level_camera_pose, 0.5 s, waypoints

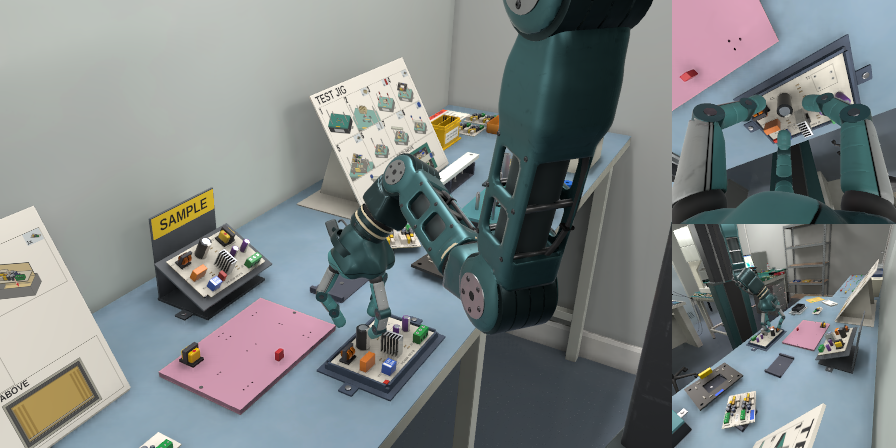R 41 626 935, 2 100 0, 100 -2 -2, 51, tips 0 -33 152, 29 17 152, -30 17 152. Base. Camera 692, 0 44 90, 100 0 0
R510656484502600500600498498051t500500500i500500500m500500500 B500500500

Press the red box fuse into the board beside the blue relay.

R492651481502600500595498470052i501500500m500500501
